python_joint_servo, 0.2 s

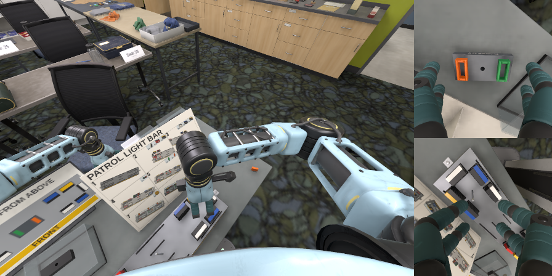R joints 67 22 -82 127 79 -100 -79, 257 -11 1060, -13 0 -99, -99 -3 13, 39, tips 19 -27 131, 19 28 131, -19 27 131, -19 -28 131. L joints 62 53 -86 73 -101 68 3, 508 362 902, 0 0 -100, 95 -32 0, 112, tips 19 65 131, 19 -66 131, -19 -66 131, -19 65 131. Torso joints 839. Base. Camera 128 -9 1532, 60 -9 -79, -15 -99 0
right.servo_j([1.162, 0.381, -1.432, 2.212, 1.375, -1.749, -1.373])
right.gripper.move(0.039)
right.move_thumb(0.019, -0.027, 0.131)
right.move_index(0.019, 0.028, 0.131)
right.move_middle(-0.019, 0.027, 0.131)
right.move_ring(-0.019, -0.028, 0.131)
left.servo_j([1.084, 0.930, -1.494, 1.282, -1.766, 1.188, 0.051])
left.gripper.move(0.112)
left.move_thumb(0.019, 0.065, 0.131)
left.move_index(0.019, -0.066, 0.131)
left.move_middle(-0.019, -0.066, 0.131)
left.move_ring(-0.019, 0.065, 0.131)
torso.move(0.839)
base.move(0.000, 0.000, 0.000)

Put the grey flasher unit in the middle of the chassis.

right.move_middle(-0.019, 0.028, 0.131)
right.move_ring(-0.019, -0.028, 0.132)
left.servo_j([1.051, 0.896, -1.501, 1.220, -1.767, 1.142, 0.003])
left.move_thumb(0.019, 0.066, 0.131)
left.move_middle(-0.019, -0.065, 0.131)
base.move(0.000, 0.000, -0.001)
